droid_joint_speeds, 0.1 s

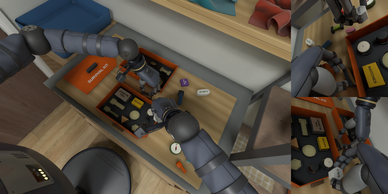R joints 91 63 -100 127 71 -48 24, 450 -157 111, 0 0 -100, 69 73 0, 24, tips 14 25 124, 24 64 126, 6 64 125, -10 42 58, -22 42 52. L joints 77 18 -85 81 87 -57 -17, 546 -52 67, -2 7 -100, -22 97 7, 24, tips 15 -27 125, 24 -66 125, 7 -66 125, -10 -40 66, -22 -39 59. Torso joints 648. Base. Camera 254 -207 642, 40 22 -89, 56 -83 4

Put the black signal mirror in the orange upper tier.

[-0.10, -0.19, 0.02, 0.40, -0.20, -0.04, 0.08, 0.91, 0.000, 0.000, 0.000, 0.000, 0.000, 0.000, 0.000, 0.000, 0.000, 0.000, 0.000, 0.000, 0.000, 0.000, 0.000, 0.00, 0.00, 0.00, 0.01, 0.00, 0.00, 0.01, 0.75, 0.000, 0.000, 0.000, 0.000, 0.000, 0.000, 0.000, 0.000, 0.000, 0.000, 0.000, 0.000, 0.000, 0.000, 0.000, 0.000, 0.000, 0.000, 0.00]
